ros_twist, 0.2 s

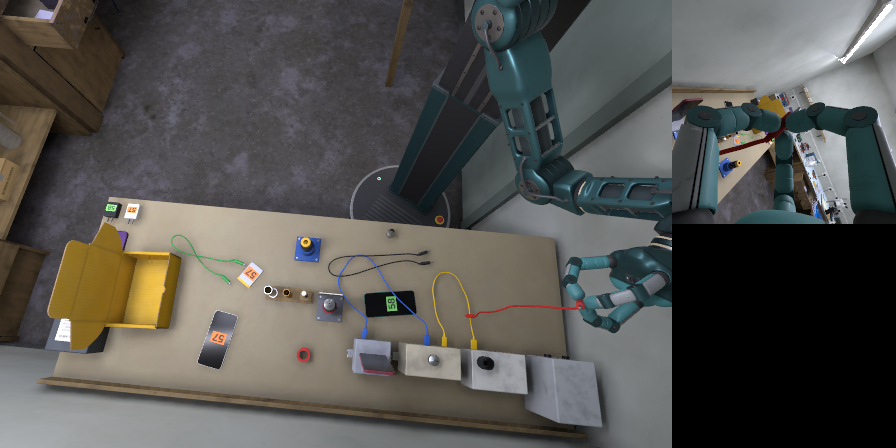R 441 343 574, 86 -50 -5, -40 -74 54, 9, tips 0 -12 136, 10 6 136, -12 7 136. Base. Camera 688 71 1072, -24 -17 -95, -61 80 1

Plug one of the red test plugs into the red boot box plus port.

twist: {linear: {x: -0.082, y: 0.177, z: -0.066}, angular: {x: 0.07, y: 0.10, z: 0.50}}
gripper: {position: 0.000}
thumb: {thumb_x: 0.000, thumb_y: 0.000, thumb_z: 0.000}
index: {index_x: 0.000, index_y: 0.000, index_z: 0.000}
middle: {middle_x: 0.000, middle_y: 0.000, middle_z: 0.000}
cmd_vel: {linear: {x: 0.000, y: 0.000}, angular: {z: 0.00}}
